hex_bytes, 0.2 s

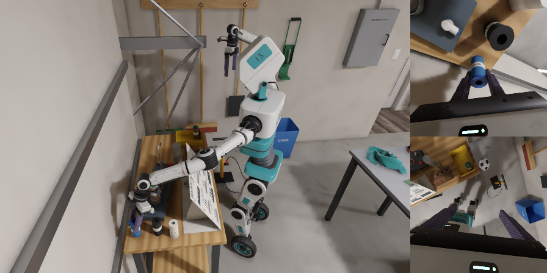R 172 564 1575, 0 100 0, 45 0 89, 128. L -340 1024 705, -28 93 -25, 65 -1 -76, 42. Base. Camera 1105, 0 57 82, 100 -1 0

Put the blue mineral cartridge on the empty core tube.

8008008008008008000007FD76B5F67DA7FD7A6C13800800800
